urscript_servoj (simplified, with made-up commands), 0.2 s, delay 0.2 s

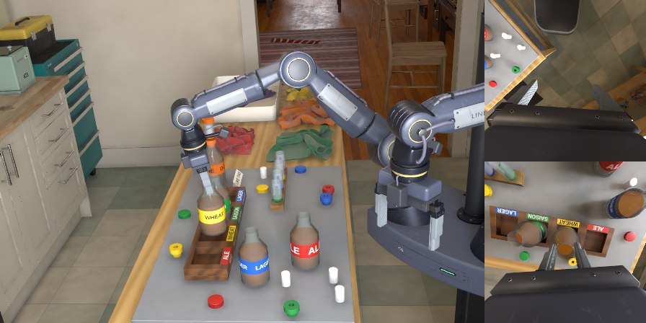R joints 30 34 -3 60 -16 85 1, 455 -519 1066, -15 9 -98, 51 86 0, 35. L joints -23 18 3 88 -19 83 30, 430 119 1189, 0 0 -100, 0 100 0, 110. Torso joints 585. Base. Camera 1246 708 1829, -54 -72 -43, -77 63 -9
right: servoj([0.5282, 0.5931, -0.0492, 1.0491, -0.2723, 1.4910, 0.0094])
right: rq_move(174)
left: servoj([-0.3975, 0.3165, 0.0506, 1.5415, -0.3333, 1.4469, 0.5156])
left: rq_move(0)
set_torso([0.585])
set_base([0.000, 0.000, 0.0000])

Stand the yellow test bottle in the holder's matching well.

right: servoj([0.5280, 0.6007, -0.0496, 1.0295, -0.2726, 1.4994, 0.0072])
right: rq_move(205)
set_base([0.000, 0.000, 0.0006])
